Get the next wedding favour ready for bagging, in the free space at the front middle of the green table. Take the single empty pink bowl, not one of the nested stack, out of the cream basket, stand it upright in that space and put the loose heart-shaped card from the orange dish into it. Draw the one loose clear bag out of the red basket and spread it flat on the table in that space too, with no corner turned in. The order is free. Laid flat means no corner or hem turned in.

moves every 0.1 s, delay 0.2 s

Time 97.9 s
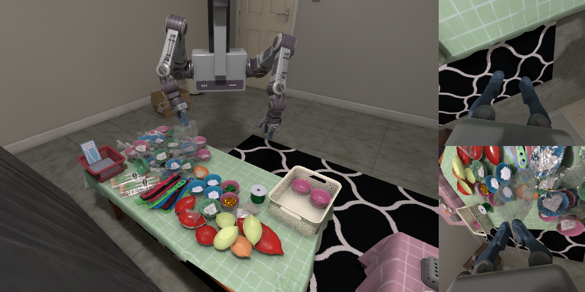C534 R467628481534589468435546560001e456528529 L563647490492597525470474592028e576546517

R561520522500474498500e506511486
R560522524500474498500e505514483
R559522525499474498500e507516481
R559523525499474498500e506519479 L500500500
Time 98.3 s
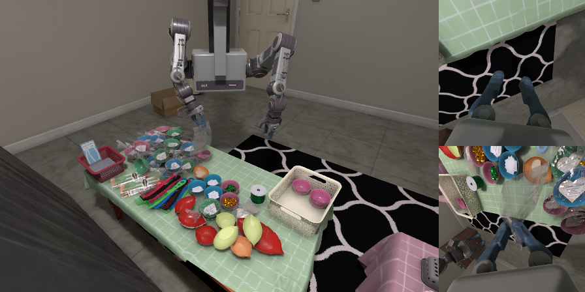C534 R486633486542588479421547540001e461531526 L563647490492597524470474592028e576546517

R555521524499475498500e507520480
R551520522500477498500e506521480
R541515518500482498500e507518485
R530511514500487499500e504515487
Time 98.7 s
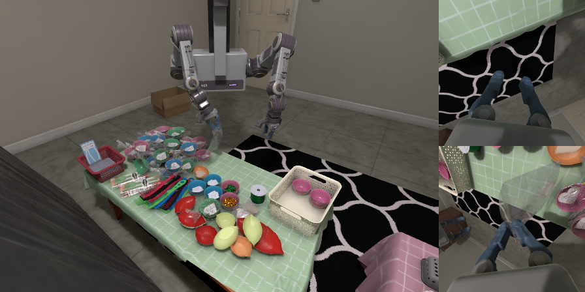C534 R504640493548587491414548517001e464536520 L563647490492597524470474592028e576546517

R518507508500492499500
hold
hold
R501500500
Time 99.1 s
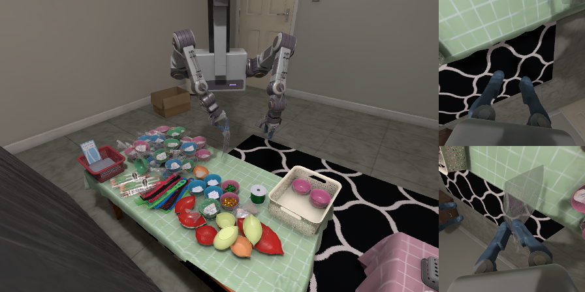C534 R513644498549587498413549505001e465541515 L563647490492597524470474592028e576546517

hold
hold
hold
B500502499
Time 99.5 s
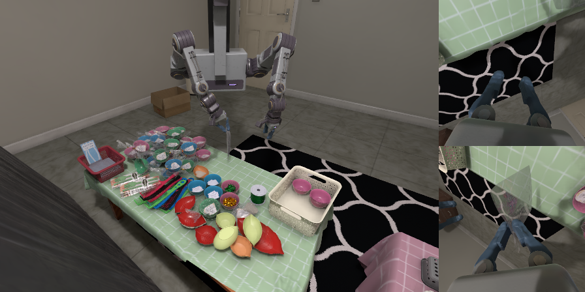C534 R514644498550587498413550504001e465542515 L563647490492597524470474592028e576546517

B501507494
B504516486
B506525477
B508535469
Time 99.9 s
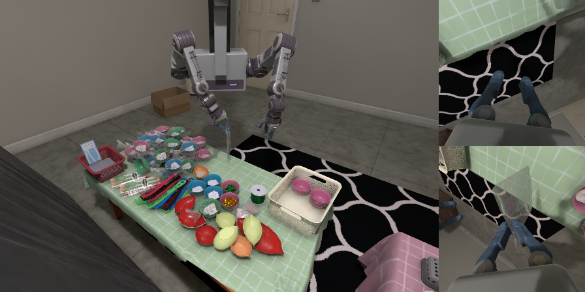C534 R514644497550587498413550505001e466542515 L564648490492597525472474592028e577546516

B510543462
B512550455
B514556449
B516561445
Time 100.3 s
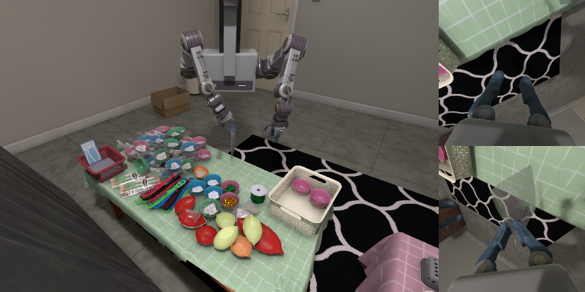C534 R522644494549587493414550513001e475542516 L571648481495597525481474595028e585546507

B517564442
B517566439
B517567438
B518568438
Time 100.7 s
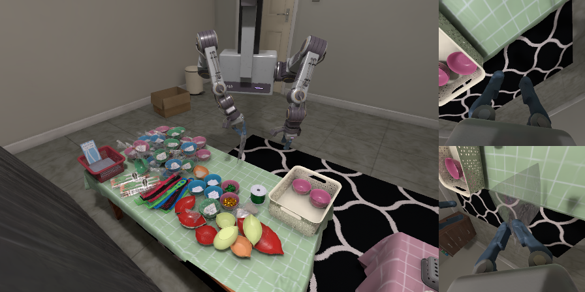C534 R535644485547587485418550527001e491542515 L581647464499597526497474597028e599546489

B518566440
B517563443
B515559447
B513554451
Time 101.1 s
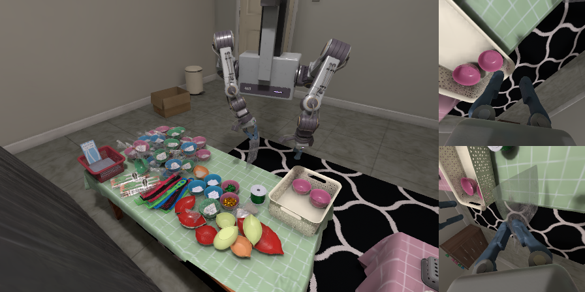C534 R547644474544587476424550542001e509542511 L589647445504597525514474596028e610546466

B511547457
B509540464
B508532471
B506523479
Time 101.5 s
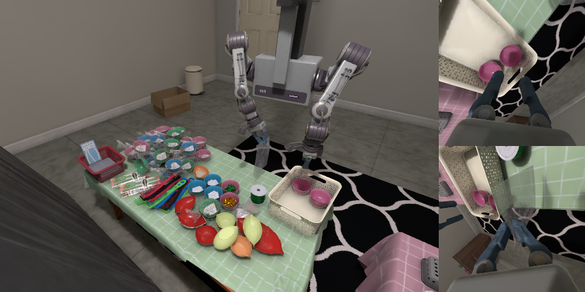C534 R555644463540587470431550552001e523542506 L592647429508597525527474593028e617546446

B503513487
hold
hold
hold
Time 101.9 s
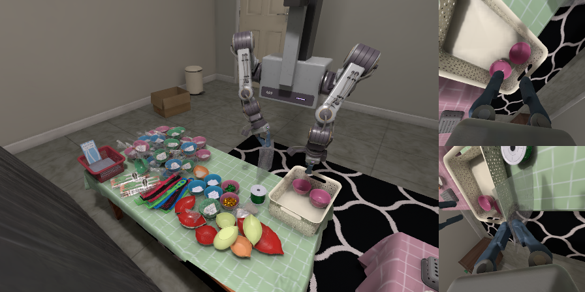C534 R557644459538587468434550556001e529542502 L592647423509597524533474591028e618546436

hold
hold
hold
R500500501
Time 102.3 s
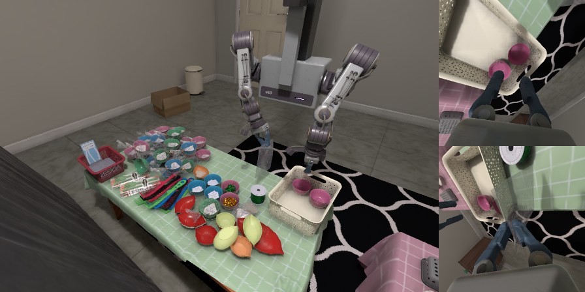C534 R557644459538587468434550556001e529542503 L592647423509597524533474591028e618546437

hold
hold
R501509498500499499500
R502520496500498497500
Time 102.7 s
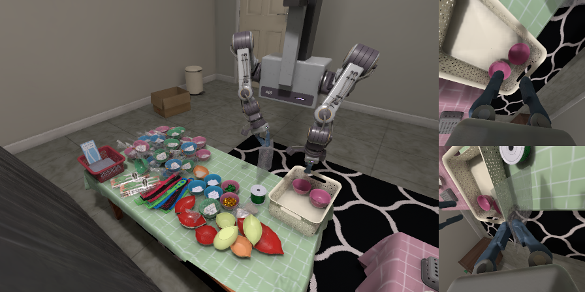C534 R557644460538587468434550556001e529542503 L592647423509597524533474591028e618546437

R503532495500497495500
R501537495500497494500
R493536503499498494500
R483530512498498495500
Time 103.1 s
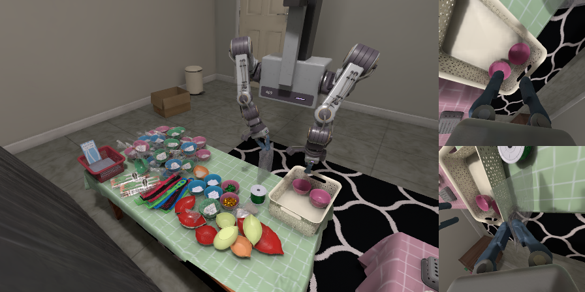C534 R558650458542585469434552554001e527546500 L592647423509597524533474591028e618546436

R472523521497499496500
R465518528497500497500
R461515531497500497500
R460514532498500496500
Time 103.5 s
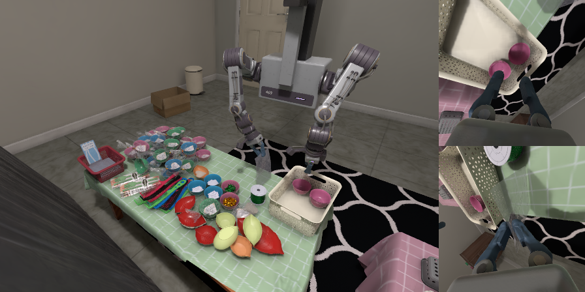C534 R552660462547582468436557552001e520556497 L592647423509597524533474591028e618546436

R459514532498500496500
R460516533498500496500
R459519533498500497500
R460521533498500497500
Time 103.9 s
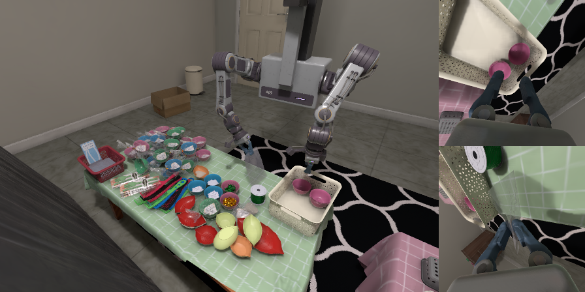C534 R540664472550580466438560550001e508561501 L592647423509597524533474591028e618546436

R460524532498500498500
R461526532
R462529531499500499500
R463531530
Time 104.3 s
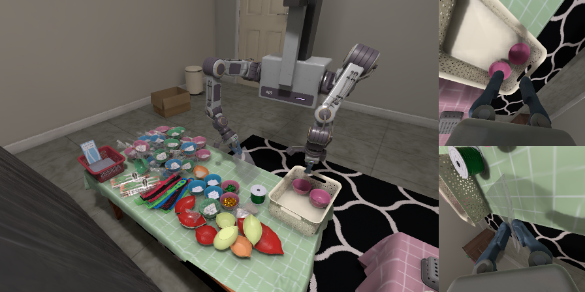C534 R528671482553577464440564549001e498568508 L592647423509597524533474591028e618546436

R466532528
R470531525
R474530521
R477528518
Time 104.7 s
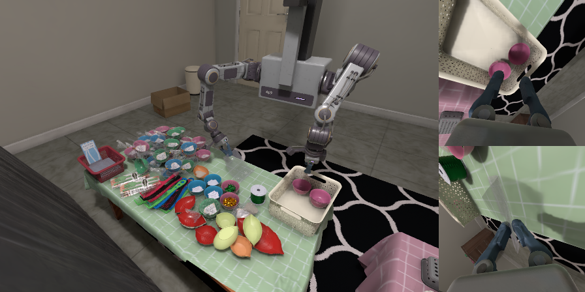C534 R516680491553576464441564548001e491578514 L592647423509597524533474591028e618546436

R481526516
R485522513
R490515508
hold
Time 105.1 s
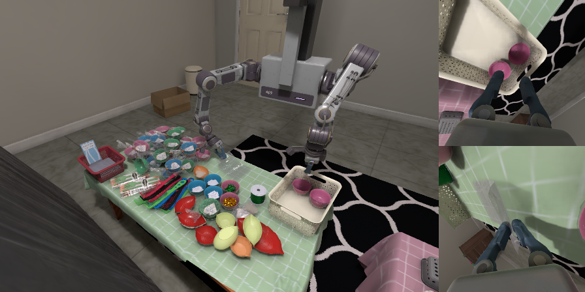C534 R509689497554576464441565548001e488587519 L592647423509597524533474591028e618546436

hold
hold
hold
hold
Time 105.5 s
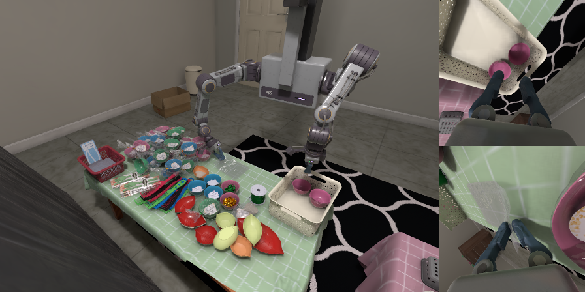C534 R508692498553576464440564548001e487591521 L592647423509597524533474591028e618546436

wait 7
R500500500500500500514
hold
hold
hold
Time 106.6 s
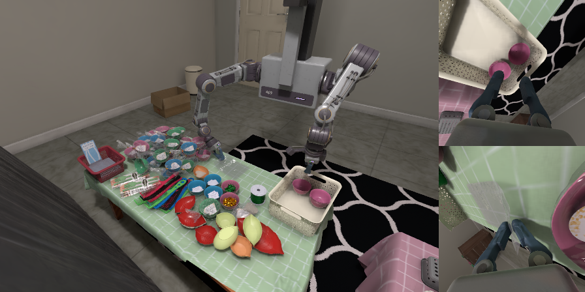C534 R508692498553577464440564548001e487591521 L592647423509597524533474591028e618546436

hold
hold
hold
R497496502
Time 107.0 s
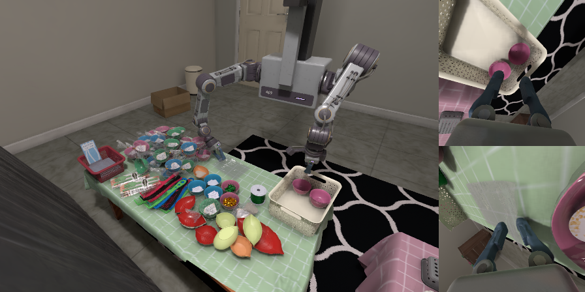C534 R508692498553577464440564548015e487591521 L592647423509597524533474591028e618546436

R493489505
R489481507500501500500
R487473508501503501508
R489466507504507503500
R492459504507511506515
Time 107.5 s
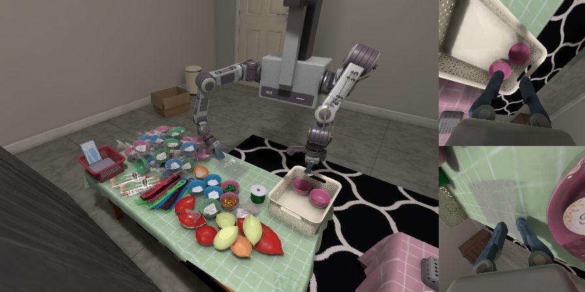C534 R506689499553577464440564548015e487588522 L592647423509597524533474591028e618546436

R495457501510515508500
R497458498511518508507e517441490
R496466497511520507500
R494477494510522504500
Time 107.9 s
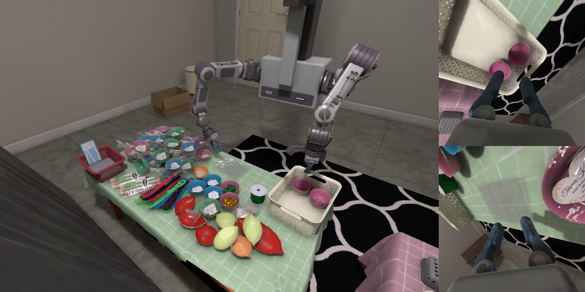C534 R503677501545581463443558558030e487574522 L592647423509597524533474591028e618546436

R492488492509523501500
R491496490508524499500
R491500489508524499500
R490502489508524499504
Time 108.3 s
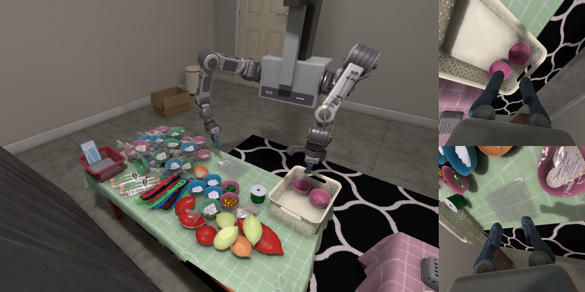C534 R501669500533587464455548575032e492562520 L592647423509597524533474591028e618546436

R490503488508524499500
R490504489508524499505
R490504489508524499500
R490503489508524499500
